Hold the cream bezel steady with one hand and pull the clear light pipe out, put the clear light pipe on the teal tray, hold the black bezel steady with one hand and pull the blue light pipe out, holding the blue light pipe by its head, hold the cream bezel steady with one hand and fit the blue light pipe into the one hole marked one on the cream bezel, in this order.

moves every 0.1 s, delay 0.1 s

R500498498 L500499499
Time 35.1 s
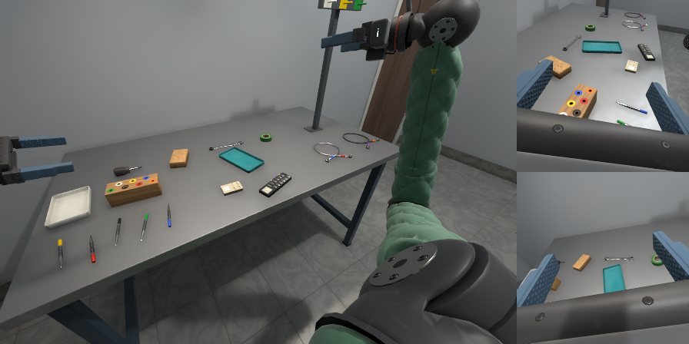C535 R550512399426519565567512573110e622622357 L392562348572521566564515425110e350644228

Le493494495
L500498498e481483484
Le473474477
Le473471477
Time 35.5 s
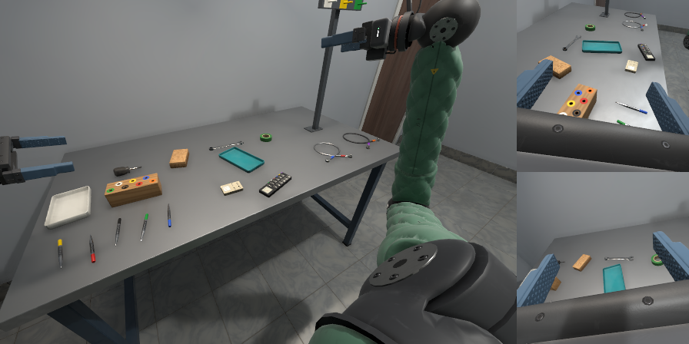C535 R550512398426519565567513573110e622622357 L393562348572521566564515425110e346641224

Le476471479
Le477470480
Le479470481
Le481470483
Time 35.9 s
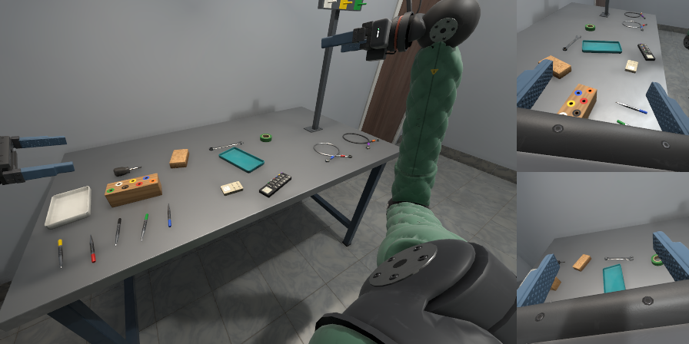C535 R550512399426519565567513573110e622622357 L393562348572521566564515425110e334627214

Le482468484
Le483468486
Le486470488
L500499499e487470489
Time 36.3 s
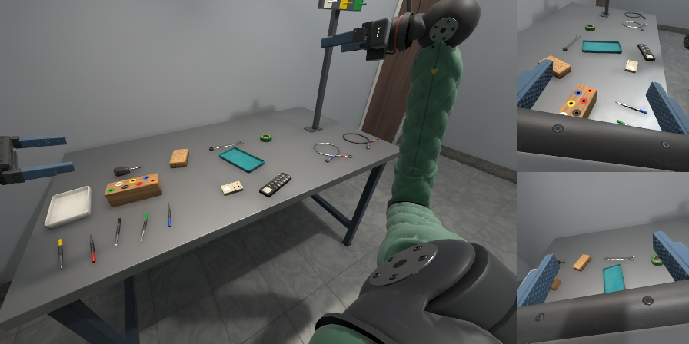C535 R550512399426519565567513573110e622622357 L393562348572521566564515425110e326613206

Le488469490
Le490471492
Le492476493
hold
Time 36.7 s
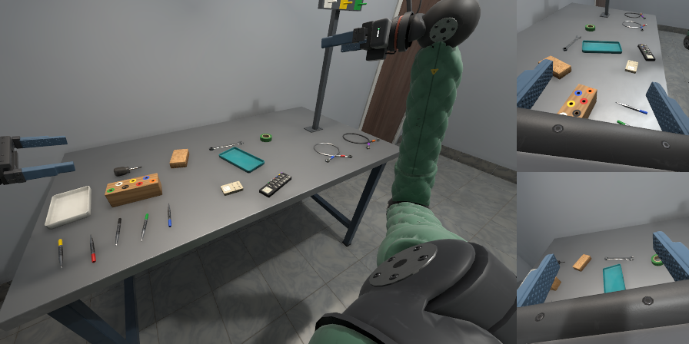C535 R550512399426519565567513573110e622622357 L393563348572521566564515425110e321600200

hold
hold
hold
hold
Re506500496
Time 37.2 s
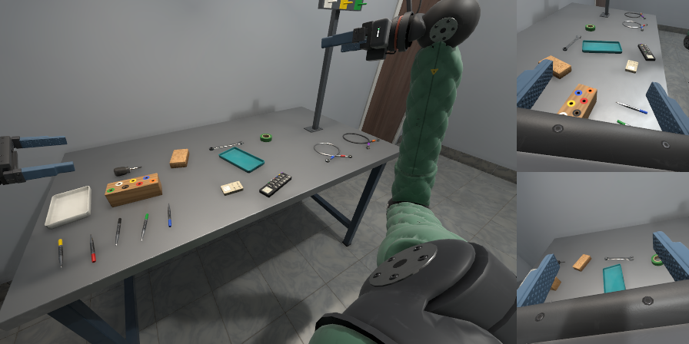C535 R550512399426519565567513573110e622622357 L393562348572521566564515425110e319596199

Re516496490
Re522494486
Re523492485
Re522492485
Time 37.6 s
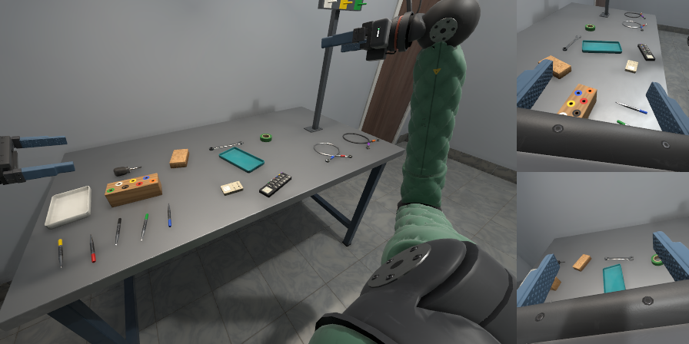C535 R550512399426519565567513573110e628621353 L393562348572521566564515425110e319596199

Re521492486
Re520492486
Re520491486
Re519490487
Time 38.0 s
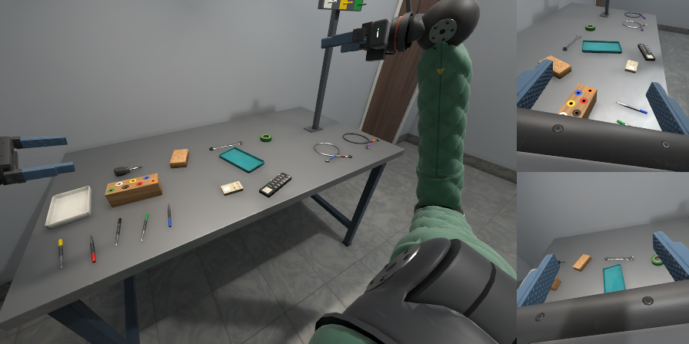C535 R550513399426519565567513573110e637617347 L393563348572521566564515425110e319597199

Re518490487
Re517490487
Re514491489
hold
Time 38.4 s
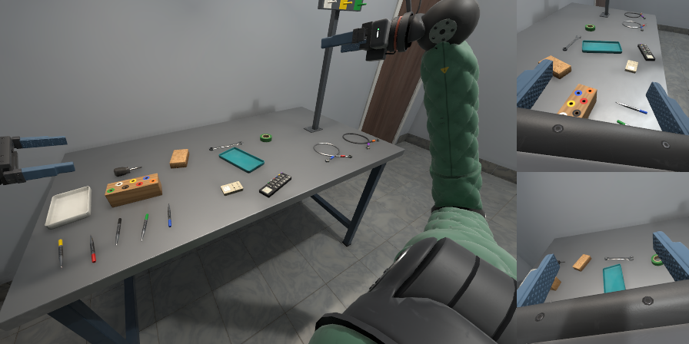C535 R550513399426519565567513573110e644613342 L393563348572521566564515425110e319597199

hold
hold
R498501499498502500500 L506502501499501501500
R496504498496504501497 L514506504497502503494
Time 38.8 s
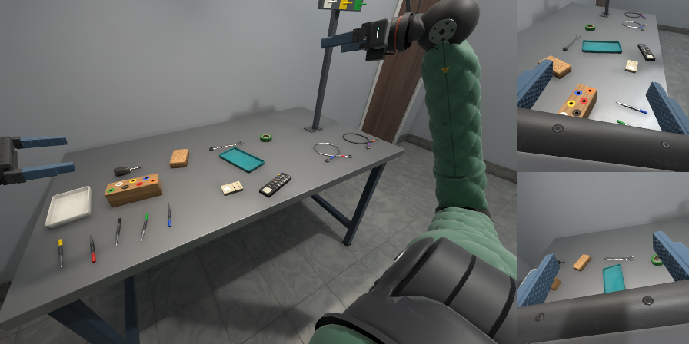C535 R550513399426519565567513573110e646612340 L393563348572521566564515425110e319597199

R493508498492506501500 L526511509494503506500
R491511499489509502494 L536516512492503508493
R489513499487511502500 L542519515491504510500
R488514498485511502497 L545521516490505510495
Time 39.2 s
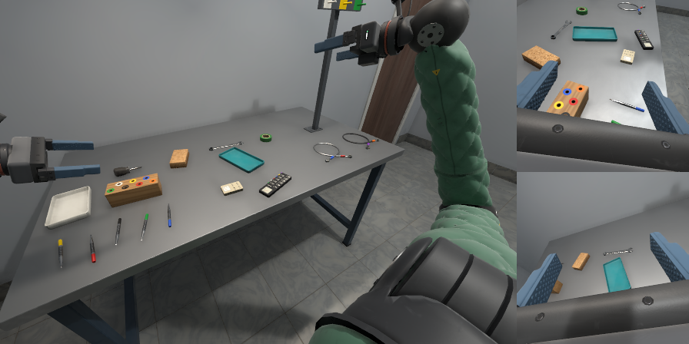C535 R547517399433526570574524563104e648609340 L405569353573534560559513421100e319593209

R488514498485512502500 L546521516490505510500e507481551
R488515498485512502497 L546522516490505510495e510483552
R488515497485512502500 L545522516490505510500e513485553
R488514497485512503497 L545523516491504509495
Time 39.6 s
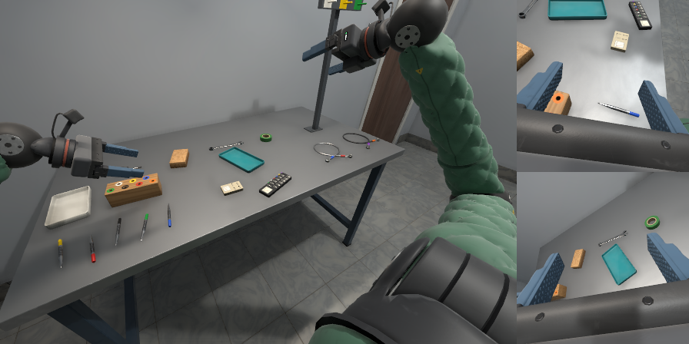C535 R542524399444540573582538542098e651599341 L425579360570553548551509415090e322586229

R487515496485512503500 L545523516492503509500
R487515496485511502497 L545524515492503508496
R488515496485511502500 L543524515493503506500
R488514496485512502497 L543526516495503505495
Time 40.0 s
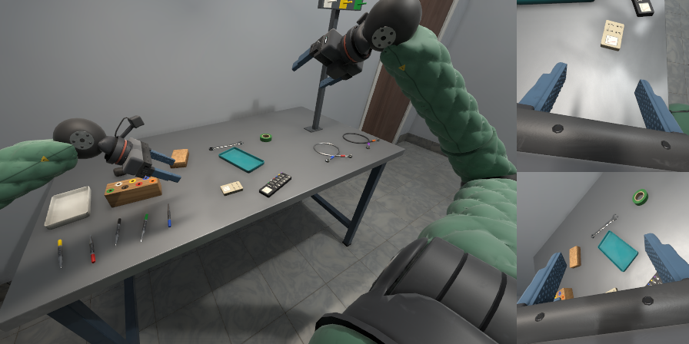C535 R536532398455555571586548517092e653586343 L444590368566566536546504411081e329581250

R487515496485512502500 L543527516496502505500
R487515496485512502497 L541527516497501504497
R487515496485512503500 L539526514498501503500
R487515495485511503497 L534523512498501502500e524504531
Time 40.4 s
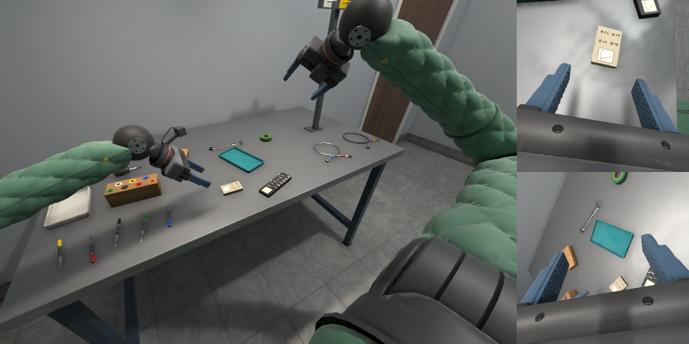C535 R531539397466568564585552490086e654570344 L462602375562572530543501410073e340582267

R486516495485511502500 L525515509499501502500e519504523
R486515495485511502497 L514508505499500501500e513503515
R485516494485512502500 L507503501e507502508
R485517494485512503496 L502500499e504503504
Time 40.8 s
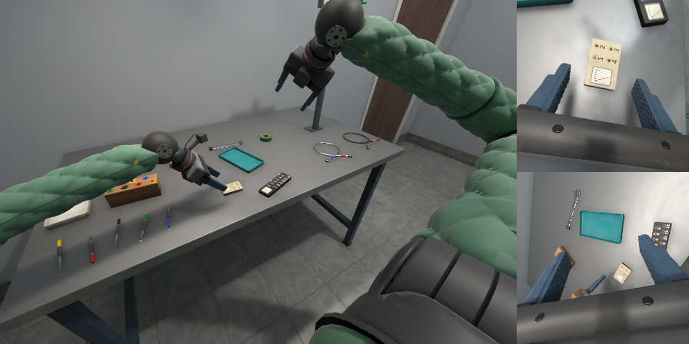C535 R525547396473581553579550464080e653553346 L472609378561574528542500409073e347583276

R484519495485512503500
R484520495485511503496
R483521495485511502500e488472508
R483521494485511502496
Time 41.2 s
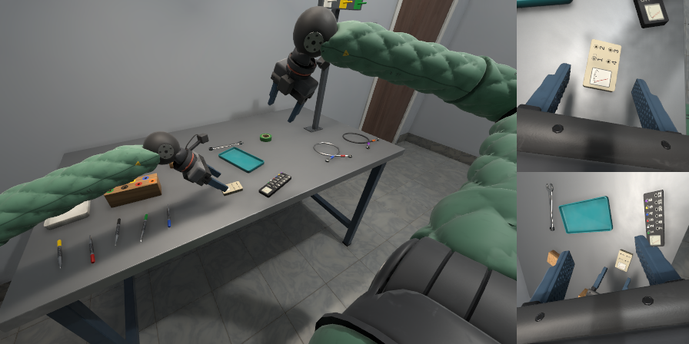C535 R518556394478590537568542440072e650539347 L472609379561574528542500409073e348583277

R481523494485512503500
R480526494485512503495 L500498499
R478529494485511503500
R476533494485511503494
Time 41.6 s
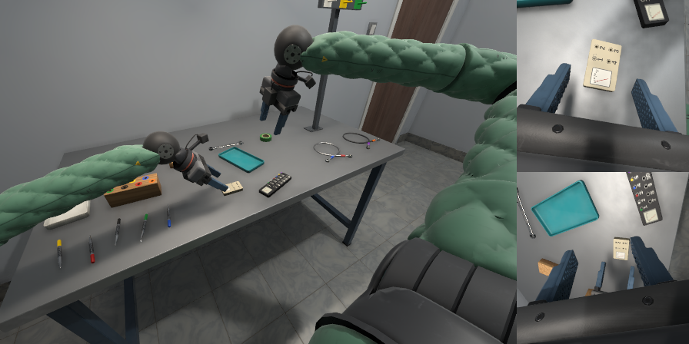C535 R509567392479596520554528421063e644528351 L472609379561574528542500409073e348583277

R473538494487511502500e473481518
R471542494488510502494
R470546494489509502500
R471545495490508502495
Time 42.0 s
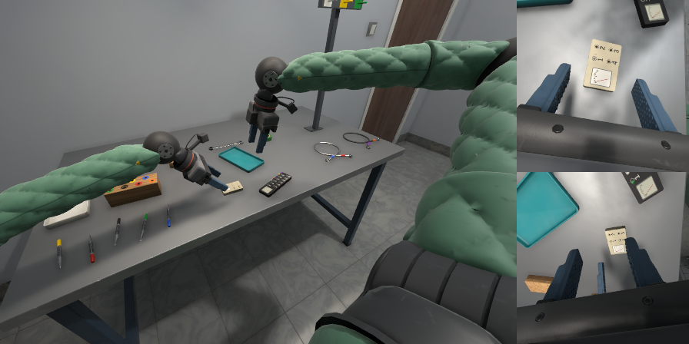C535 R498585390479598504540513409051e633519357 L472609379561574528542500409073e348583277

R474541495492506502500e467494523
R477536496493505502500e469500522
R483527496495504502500
R489516497497503502500
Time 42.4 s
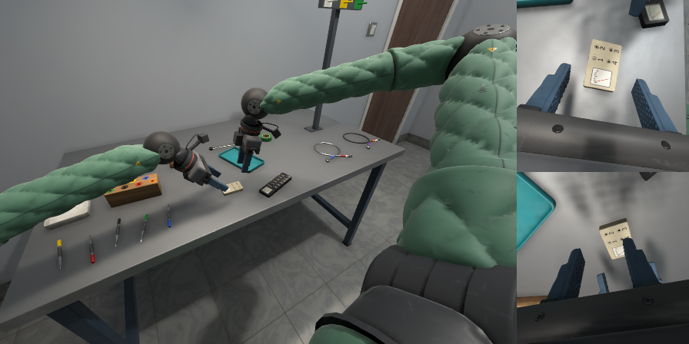C535 R487603389477597494531502405046e620515366 L472609378561574528542500409073e348583277

R495506498
R499500498500500500497
R500498499500500500497
hold
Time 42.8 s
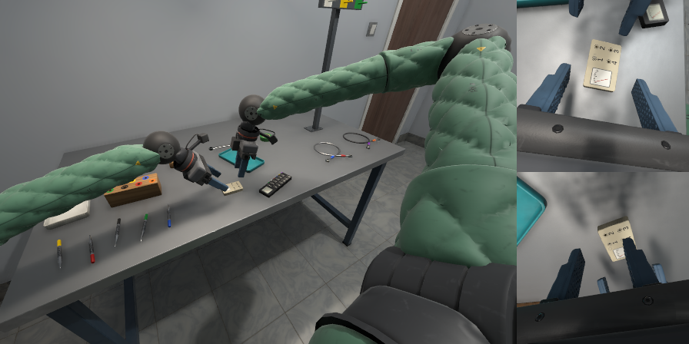C535 R485606388476597493529500404044e617515368 L472609378561574528542500409073e348583277

R500499499
hold
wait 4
R500497498 L500497498
R500496498
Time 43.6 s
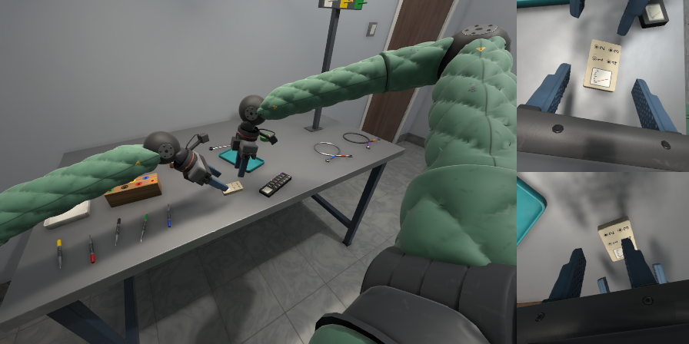C535 R485606389475597493529500404043e617515368 L472609378561574528542500409073e348583277

R500497498
hold
hold
R497501497500500500495 L501504499500500500493
R495503496500500500489 L503509500500500500487
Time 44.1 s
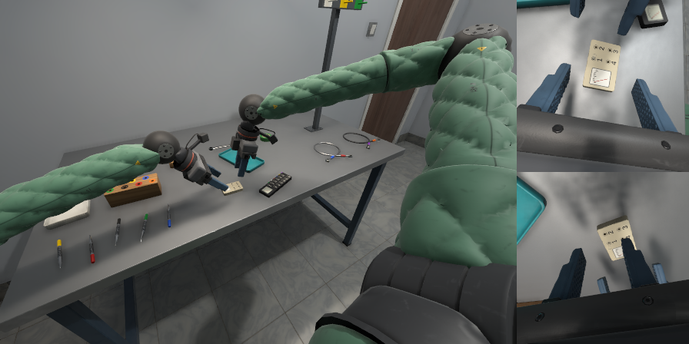C535 R485606388475597493529500404043e617515368 L472608378561574528542500409073e348583277

R494504495 L504514500
R494504495500500500493 L504516501
R493505495 L502514500501500500497
R493505495500499500493 L500509499501500501490
